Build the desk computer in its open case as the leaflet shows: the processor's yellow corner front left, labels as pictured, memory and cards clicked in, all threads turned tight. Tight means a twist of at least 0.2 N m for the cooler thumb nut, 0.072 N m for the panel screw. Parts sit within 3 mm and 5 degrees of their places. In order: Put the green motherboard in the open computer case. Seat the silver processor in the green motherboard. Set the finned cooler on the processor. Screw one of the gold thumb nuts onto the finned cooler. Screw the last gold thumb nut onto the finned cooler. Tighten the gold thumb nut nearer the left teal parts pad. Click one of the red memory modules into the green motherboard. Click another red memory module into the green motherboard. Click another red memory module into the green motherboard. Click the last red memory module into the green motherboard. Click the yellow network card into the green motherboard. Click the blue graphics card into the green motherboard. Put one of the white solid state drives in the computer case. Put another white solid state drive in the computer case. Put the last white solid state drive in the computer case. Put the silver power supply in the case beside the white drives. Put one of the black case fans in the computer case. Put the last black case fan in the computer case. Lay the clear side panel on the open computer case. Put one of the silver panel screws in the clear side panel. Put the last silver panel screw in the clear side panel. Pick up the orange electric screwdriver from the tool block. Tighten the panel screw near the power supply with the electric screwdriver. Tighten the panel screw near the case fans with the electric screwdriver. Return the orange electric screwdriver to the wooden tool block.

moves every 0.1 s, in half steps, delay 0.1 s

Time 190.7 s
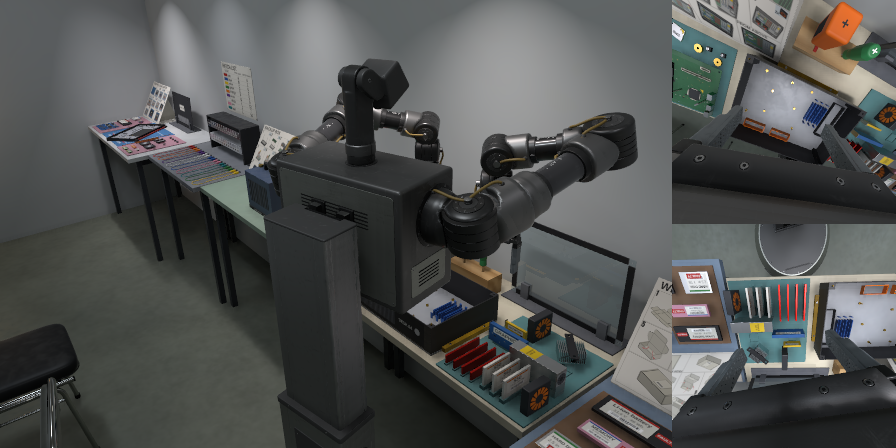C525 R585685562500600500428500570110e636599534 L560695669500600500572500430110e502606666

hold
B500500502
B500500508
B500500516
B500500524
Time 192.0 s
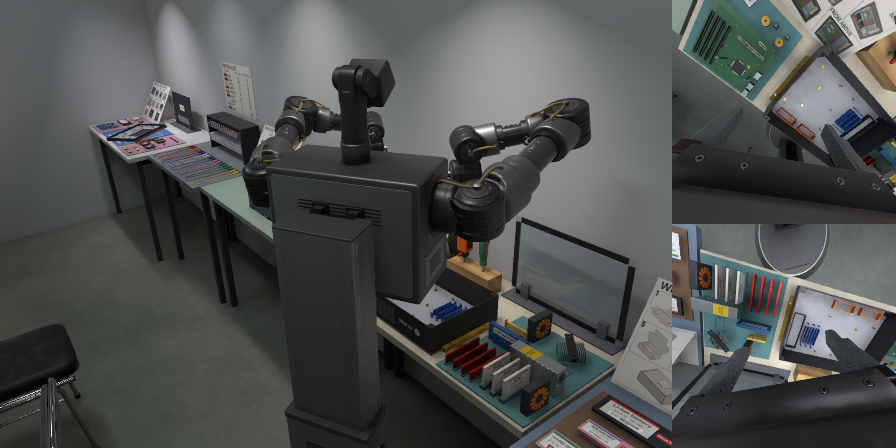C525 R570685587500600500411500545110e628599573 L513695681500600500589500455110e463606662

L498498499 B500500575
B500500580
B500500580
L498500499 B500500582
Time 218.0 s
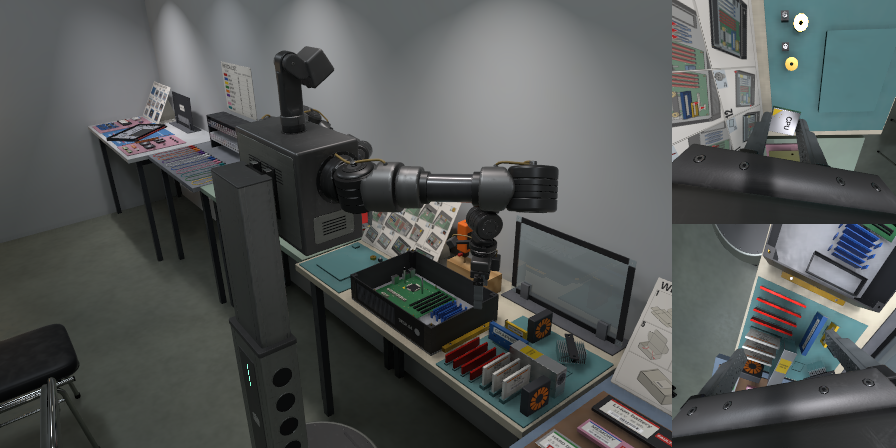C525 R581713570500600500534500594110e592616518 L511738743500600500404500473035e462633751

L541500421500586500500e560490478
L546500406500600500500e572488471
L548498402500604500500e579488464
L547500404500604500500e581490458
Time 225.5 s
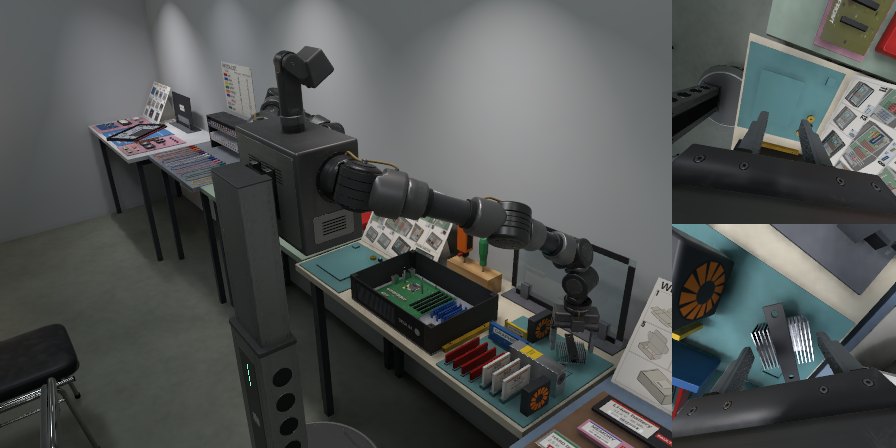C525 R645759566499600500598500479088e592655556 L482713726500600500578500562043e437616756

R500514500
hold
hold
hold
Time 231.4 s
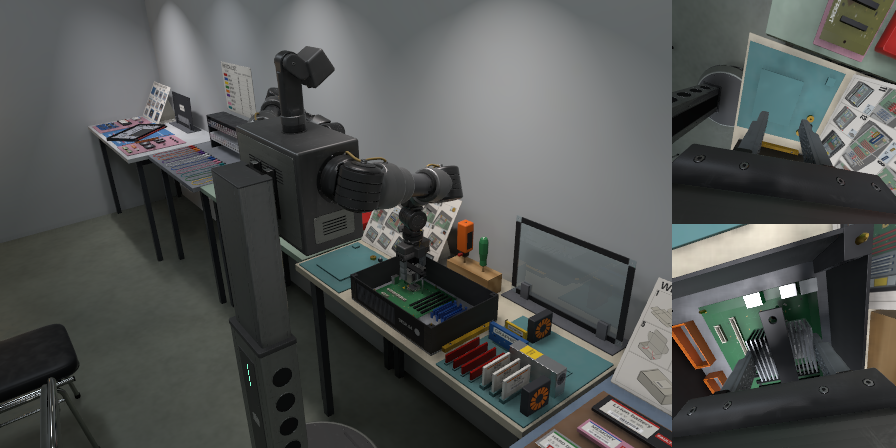C525 R548752669500600500583500555070e564650619 L482713726500600500578500562043e437616756

R498498499
hold
R501502498498498499500
R501508498
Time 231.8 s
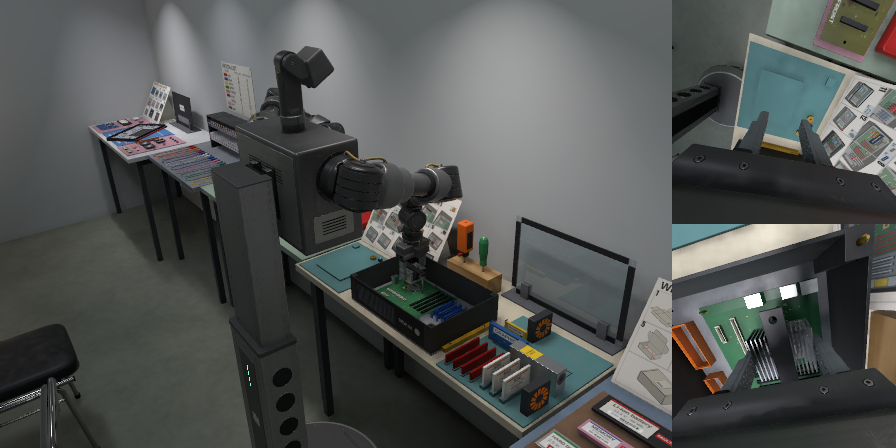C525 R548752669500600500583500556070e563650620 L482713726500600500578500562043e437616756

R500512500
R500512500
R501510498
R501506498
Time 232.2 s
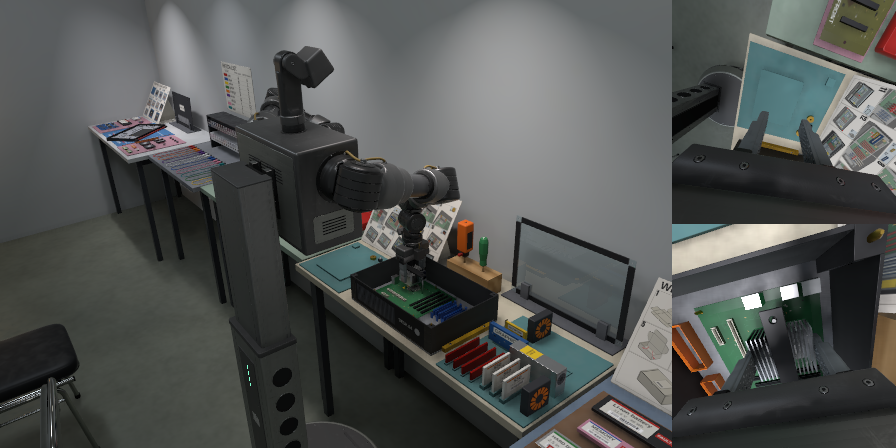C525 R548755669500600500583500556070e562652620 L482713726500600500578500562043e437616756

hold
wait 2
R500502500
R500506500
hold
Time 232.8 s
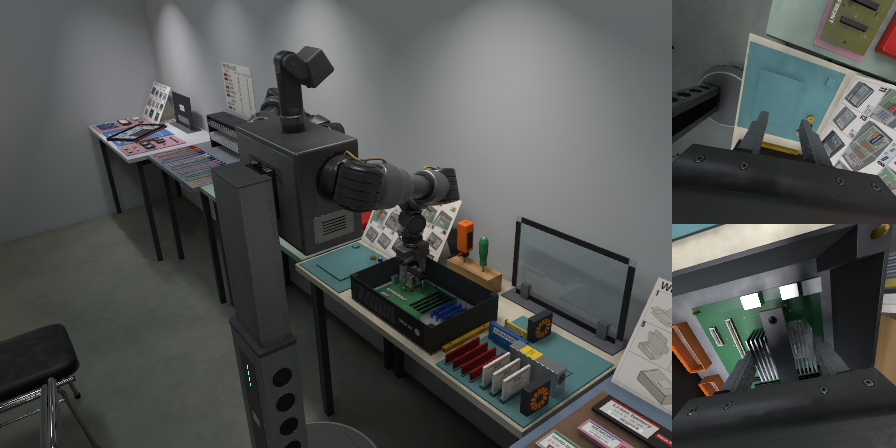C525 R548755669501600500583500556070e562652620 L482713726500600500578500562043e437616756

R500508500
R500510500
hold
R501510498
hold
R499512497
hold
R498512499
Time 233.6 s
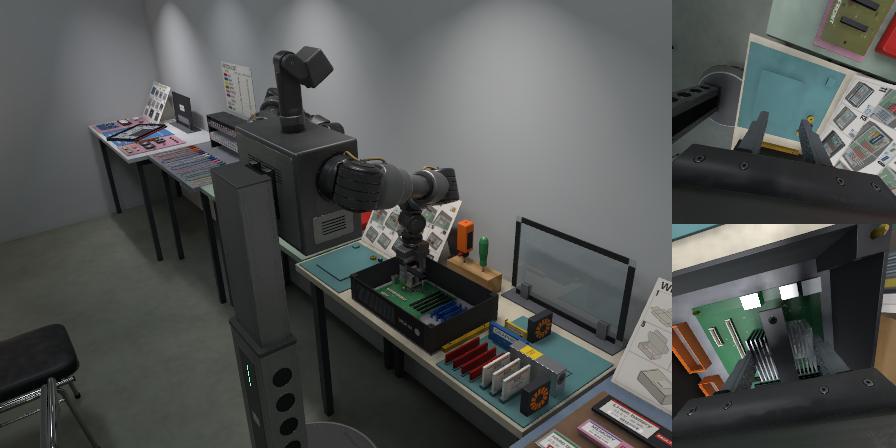C525 R548755669501600500583499556070e562653620 L482713726500600500578500562043e437616756

hold
R500512500
R500514500
hold
R501516498
R501518498
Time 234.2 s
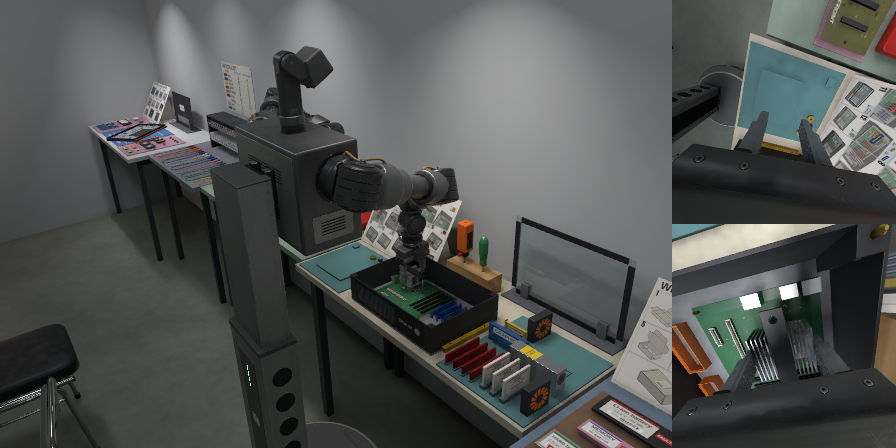C525 R548755669501600500583499556070e561653620 L481713726500600500578499562043e437616756

hold
R501520498
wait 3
R499506497
R499496497
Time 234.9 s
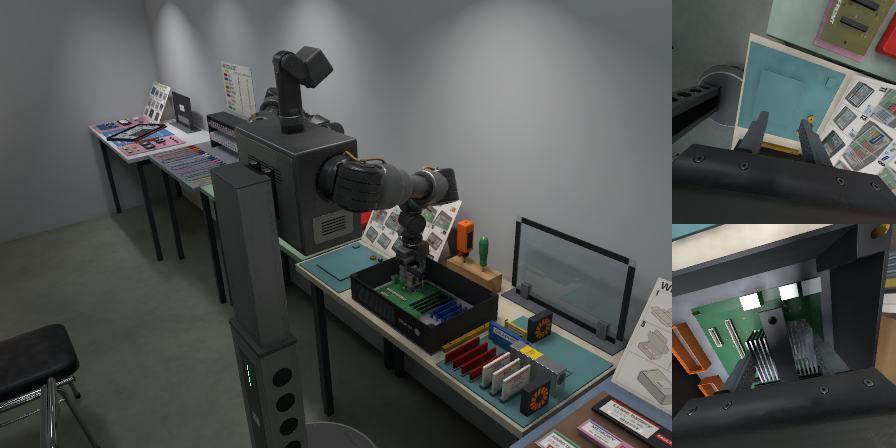C525 R548755669501600500583499556070e561653620 L481713726500600500578500562043e437616756

R501492498
R500492500
hold
hold
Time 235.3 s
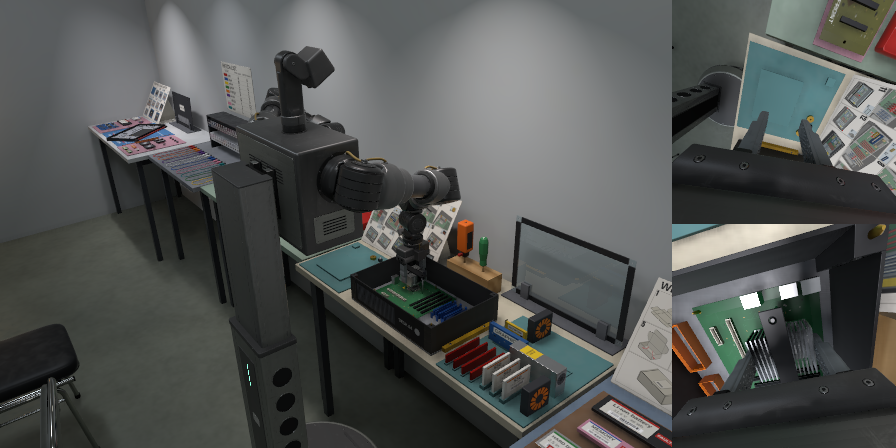C525 R548755669500600500583500556070e562652620 L482713726500600500578500562043e437616756

hold
hold
hold
hold
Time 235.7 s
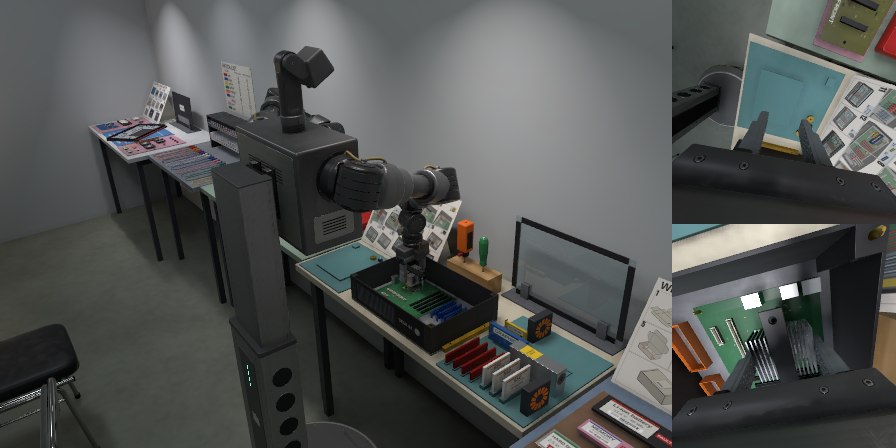C525 R548755669500600500583500556070e562652620 L482713726500600500578500562043e437616756

R500500500
R500502500
hold
hold
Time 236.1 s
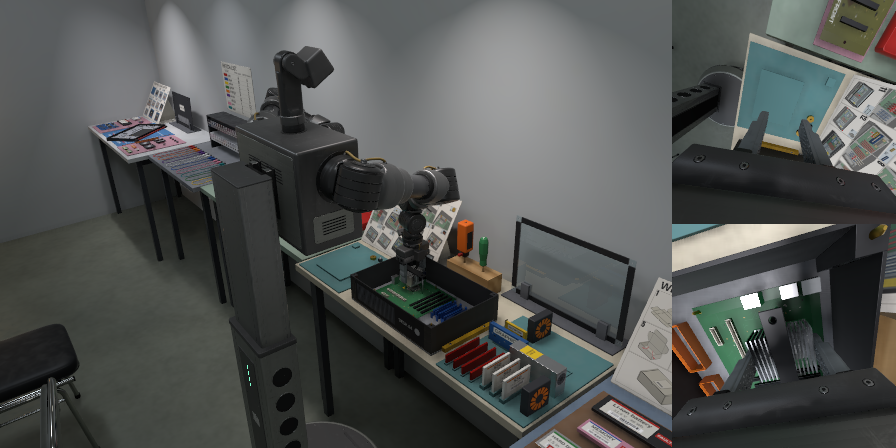C525 R548755669501600500583500556070e562652620 L482713726500600500578500562043e437616756

hold
R499500497
hold
hold
R500502500
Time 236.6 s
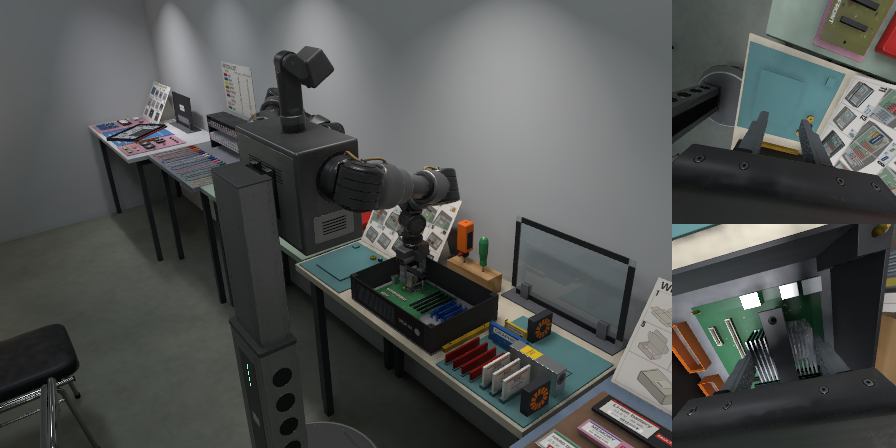C525 R548755669501600500583500556070e562653620 L482713726500600500578500562043e437616756

R500504500
R499504502
R499502502
hold
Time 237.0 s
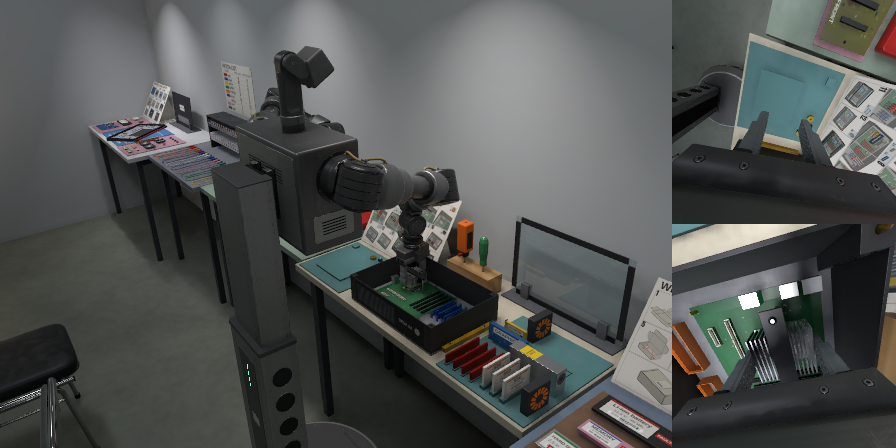C525 R548756669500600500583500556070e561653620 L482713726500600500578500562043e437616756

R500500500
R501500498
R499500497
hold
R497498501
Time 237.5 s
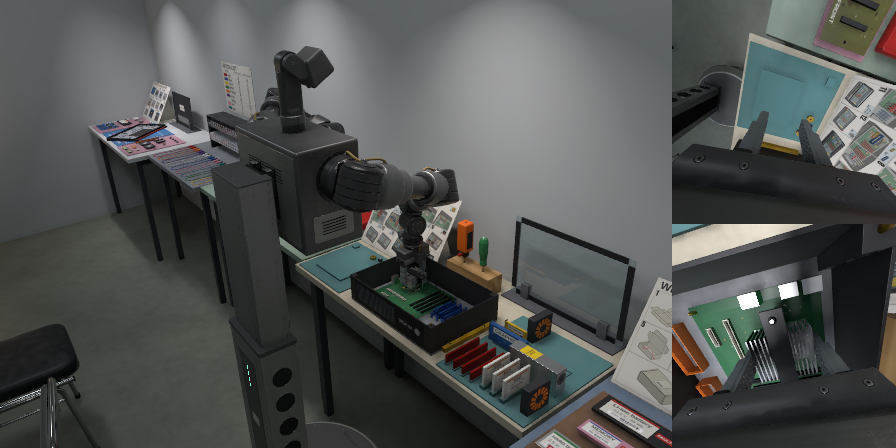C525 R548757669501600500583500556070e561653620 L482713726500600500578500562043e437616756

R499498502
hold
R502500501
hold
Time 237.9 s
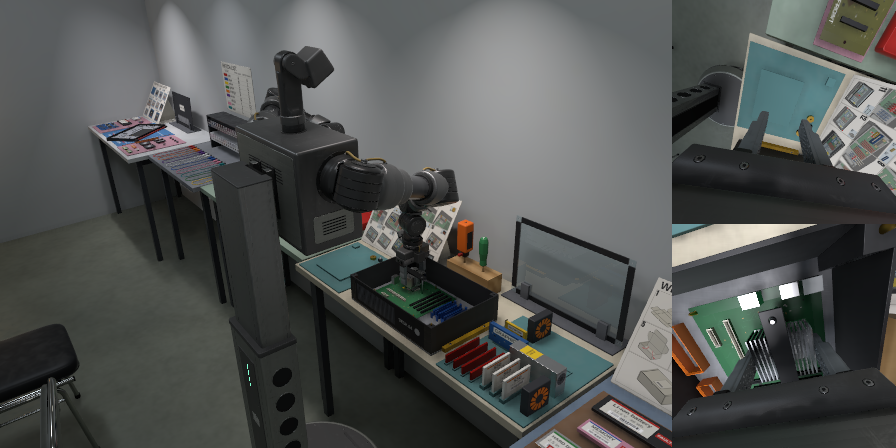C525 R548757669501600500583500556070e561654620 L482713726500600500578500562043e437616756

R500500500
R498502499
hold
R500502500
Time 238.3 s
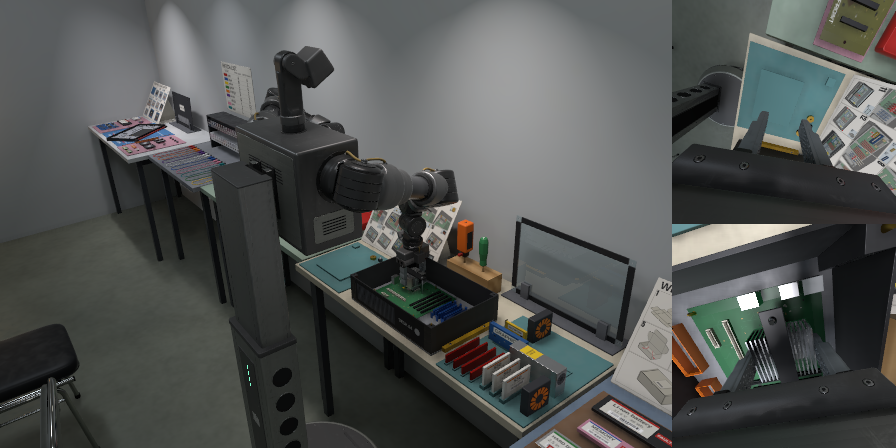C525 R548757669500600500583500556070e561654620 L482713726500600500578500562043e437616756

R500500500
hold
hold
R500500500500500500510
hold
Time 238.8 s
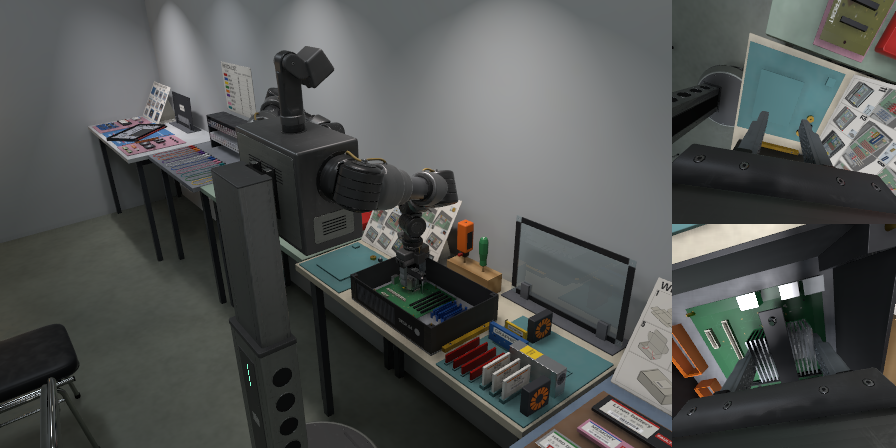C525 R548758669501600500583500556070e561654620 L482713726500600500578500562043e437616756

hold
hold
hold
hold
R501484498 L512514496500484500500
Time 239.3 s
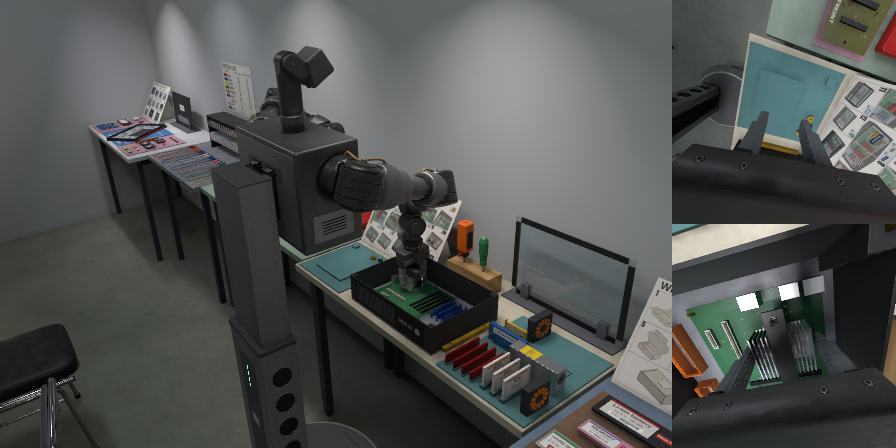C525 R548758669501600500583500556080e561654620 L482713726500600500578500562043e437616756

R501464496 L528532490500464500500
R504442486502502501500 L553560482500436500500
R512430467 L573580477500412500495
R526434428499502502500 L584592472500400500500e604562478
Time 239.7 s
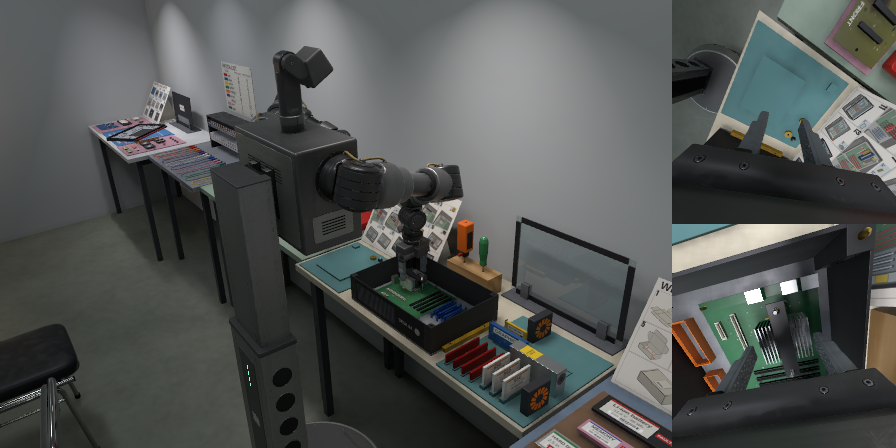C525 R549747666501600501583499555080e568647617 L491724723500600500547500589043e450624755

R538448393499504502500 L585592470500398500500e595566472
R541456374499506502500 L583594469501396498500e589576463
R542458369 L583594469501394498500e581580458
R541458374499504502500 L582592471501396498500
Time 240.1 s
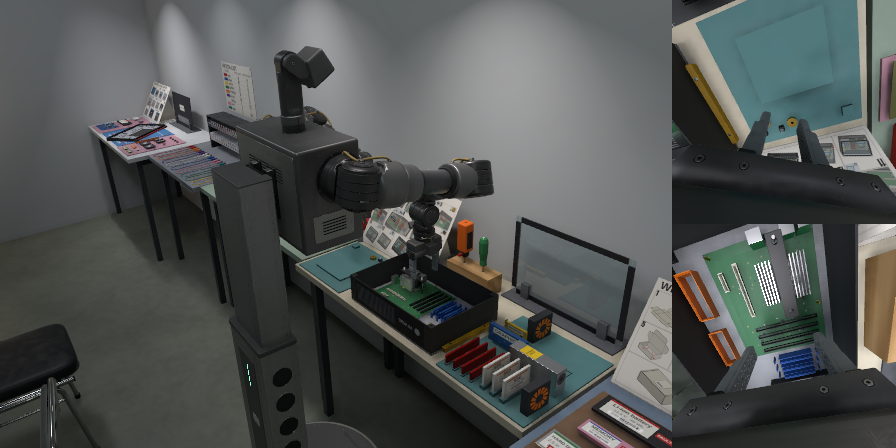C525 R556738646500600501585499553080e581642603 L506741718499600500484500599038e465634750

R541458374497506501500 L578588473501402498500
R542458372497506501500 L562570479501422498500
R542458372499506502500 L543546486501446498500
R542458369 L522522493501472498500
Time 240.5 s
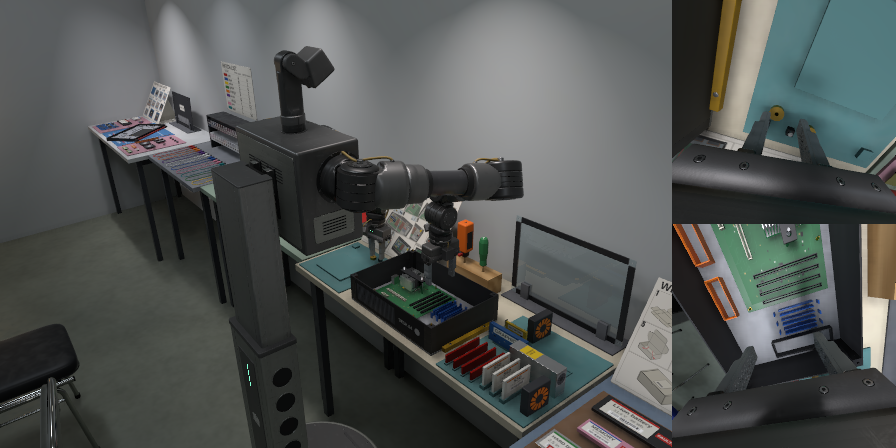C525 R565730621500600500587500550080e593634579 L521757714499600500430500571038e478650740

R539458370498504499500e521458360
R541456371498506499500e507456360 L500500500
R542456372e495456352
R541458374499504502500
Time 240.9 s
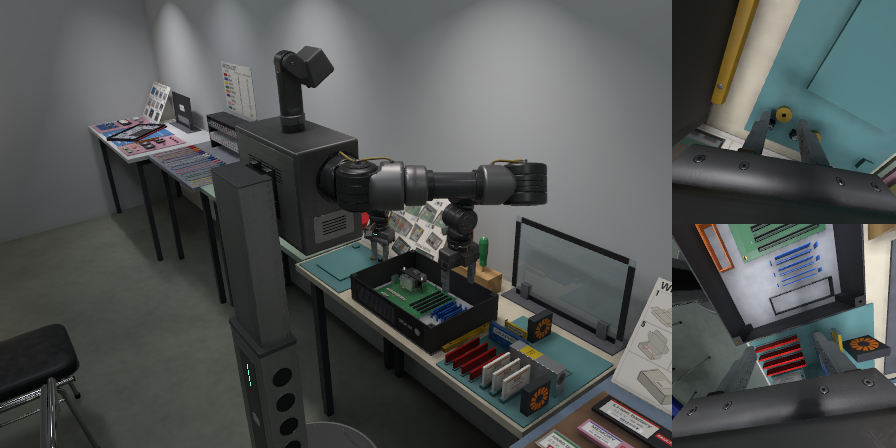C525 R574720592501600501588499547080e598624542 L522759713500600500425500566038e480653738

R539462377499504502500
R531468403499504502500
R522478435
R510488471498502499500
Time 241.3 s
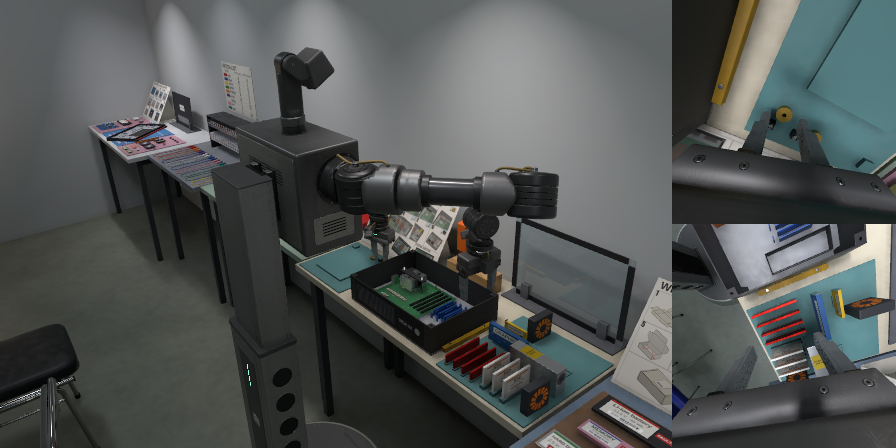C525 R580714573500600501589500545080e593620520 L522759713500600500425500566038e480653738

hold
R501500503
hold
hold
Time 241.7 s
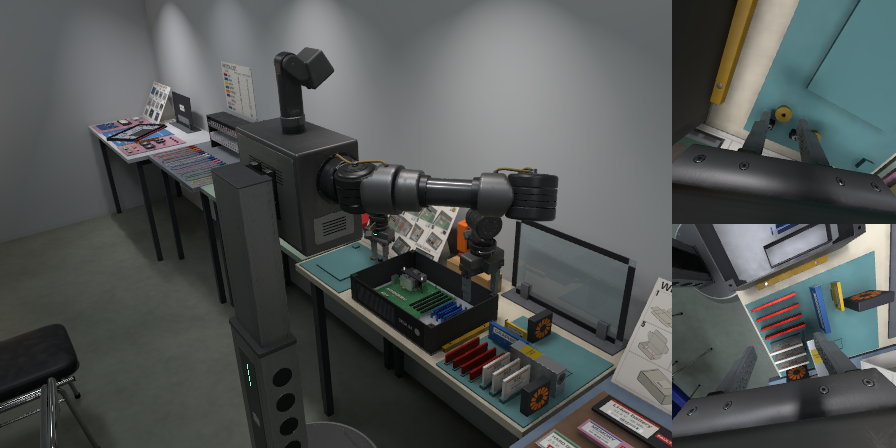C525 R581713571500600500590500544080e591620516 L522759713500600500425500566038e480653738

R499500497
hold
L499508497
L498518496
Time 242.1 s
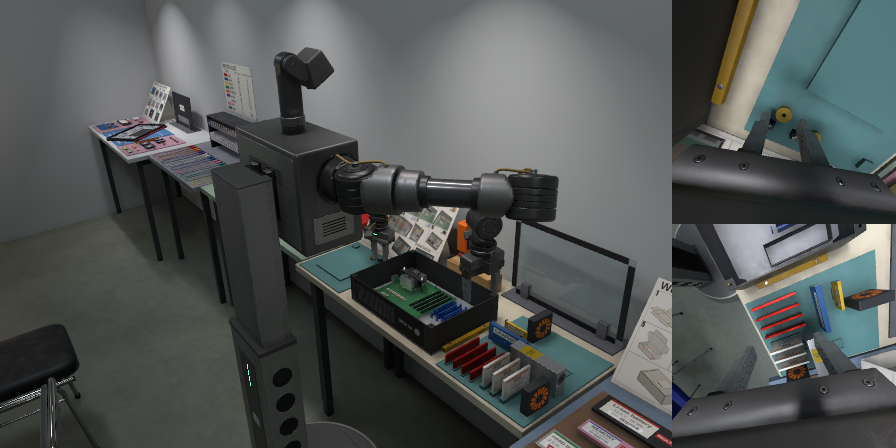C525 R581713570500600500590500544080e591620516 L522759713500600500425500566038e480653738

L498526496
L498528499
L500522500
L500514500
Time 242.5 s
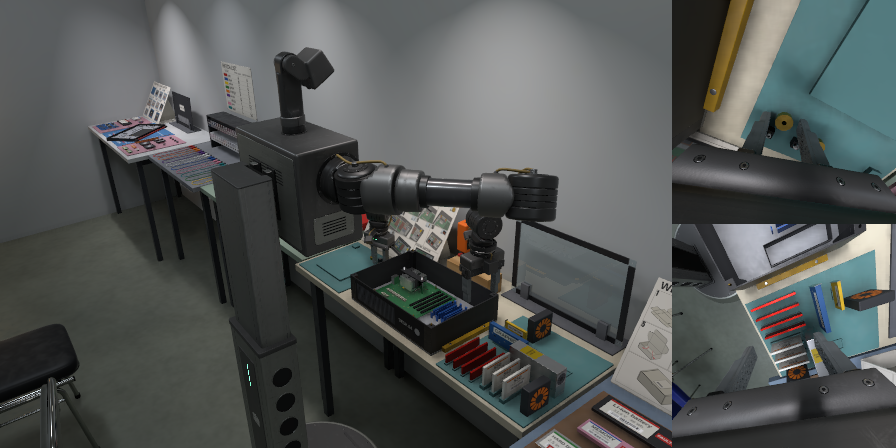C525 R581713570500600500590500544080e591620516 L522764712500600500425500566038e480656737

hold
hold
L500500500
L500500500500500500462
hold
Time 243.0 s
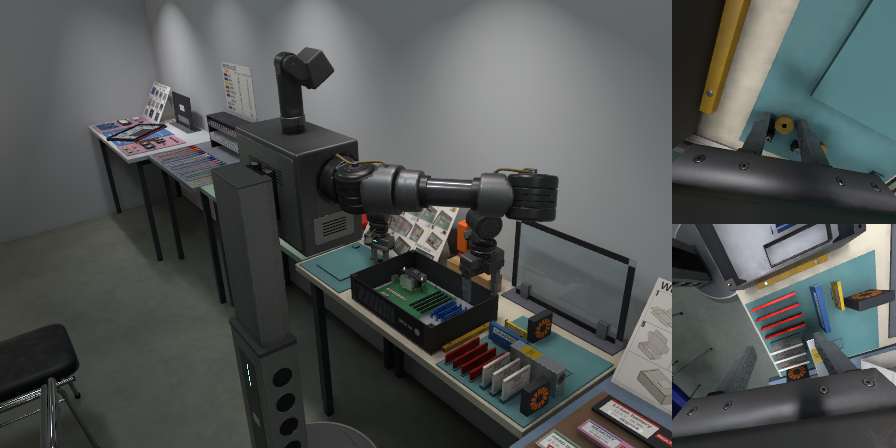C525 R581713570500600500590500544080e591620516 L522766712500600500425500566038e481658736

hold
hold
hold
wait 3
L500464500
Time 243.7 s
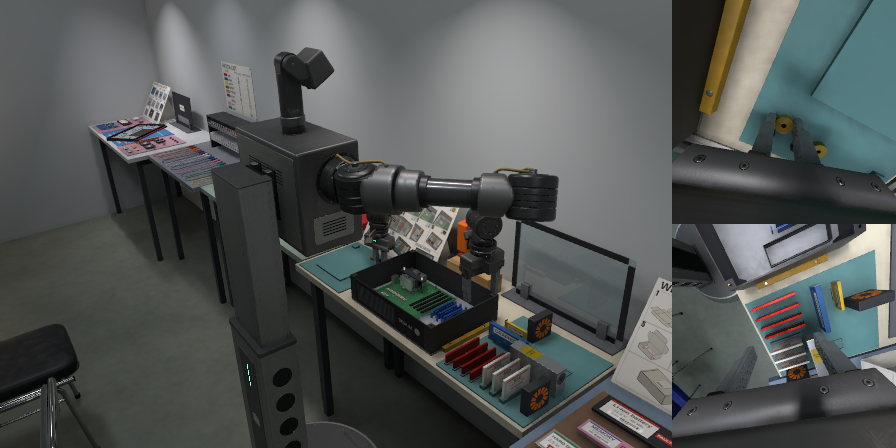C525 R581713570500600500590500544080e591620516 L522766712500600500425500566024e481658736

L500426500e494448523
L500406500e495436526
L498406499e493438524
L499410502e496442521
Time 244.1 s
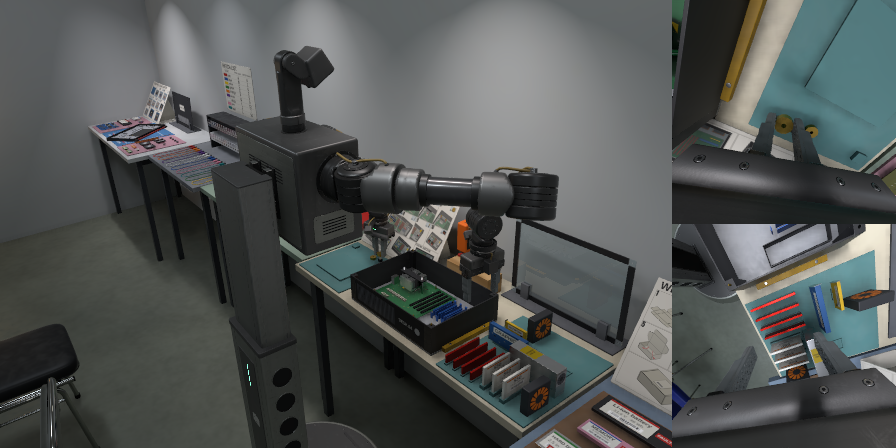C525 R581713570500600500590500544080e591619516 L522751712500600500425500566024e480650740

L502414501
L500444500
hold
L498498499
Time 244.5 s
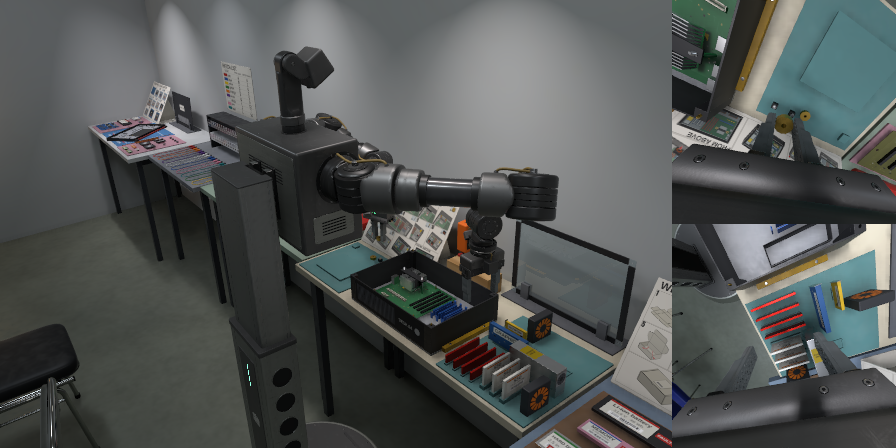C525 R581713570500600500590500544080e591620516 L522737712500600500425500566024e478639743

hold
hold
L504500493500484500500
L508500484500464500500
L516500472500438500500
